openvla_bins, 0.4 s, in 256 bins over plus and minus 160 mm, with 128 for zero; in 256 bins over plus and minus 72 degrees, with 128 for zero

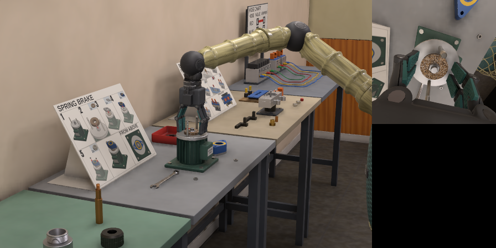R 21 15 2145, -1 97 25, 91 11 -40, 72. Camera 680, 0 -97 -25

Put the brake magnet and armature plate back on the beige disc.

128 116 124 128 128 128 163
